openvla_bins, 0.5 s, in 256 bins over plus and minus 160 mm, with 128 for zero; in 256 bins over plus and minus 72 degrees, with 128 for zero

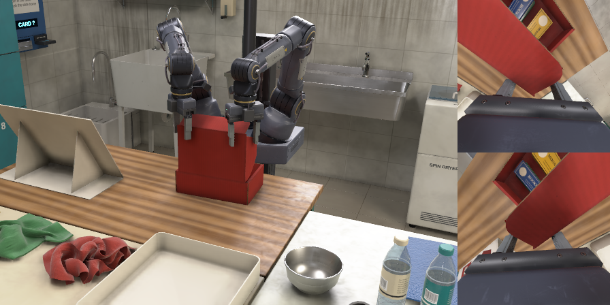R -152 -66 1634, -2 93 37, 53 32 -79, 68. L 47 -36 1566, -1 93 37, 95 -10 29, 68. Base. Camera 751, 2 -93 -36

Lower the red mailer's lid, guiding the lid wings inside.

134 129 126 128 128 128 157 122 127 131 128 128 128 158 128 128 128
